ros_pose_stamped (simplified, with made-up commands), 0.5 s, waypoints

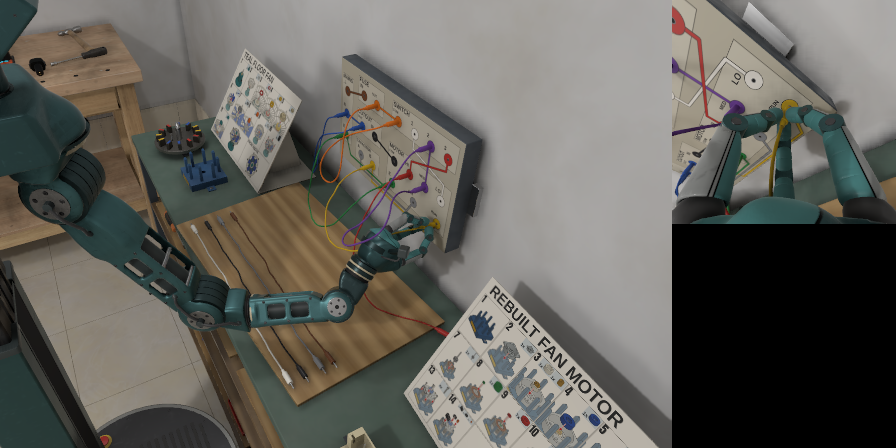R 700 -179 1063, 99 13 7, 9 -13 -99, 5, tips 0 -10 152, 10 6 152, -9 5 152. Base. Camera 121 -834 1766, 38 67 -63, 88 -48 2
pose: {position: {x: 0.6997, y: -0.1792, z: 1.0628}, orientation: {x: -0.542, y: 0.413, z: -0.521, w: 0.515}}
gripper: {position: 0.0049}
thumb: {thumb_x: 0.0000, thumb_y: -0.0103, thumb_z: 0.1519}
index: {index_x: 0.0097, index_y: 0.0056, index_z: 0.1518}
middle: {middle_x: -0.0093, middle_y: 0.0053, middle_z: 0.1519}
base: {forward: 0.0000, left: 0.0000, turn_left: 0.000}

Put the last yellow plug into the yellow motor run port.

pose: {position: {x: 0.7057, y: -0.1785, z: 1.0656}, orientation: {x: -0.542, y: 0.411, z: -0.522, w: 0.515}}
gripper: {position: 0.0098}
thumb: {thumb_x: 0.0000, thumb_y: 0.0080, thumb_z: 0.1406}
index: {index_x: -0.0144, index_y: -0.0085, index_z: 0.1344}
middle: {middle_x: 0.0148, middle_y: -0.0087, middle_z: 0.1346}
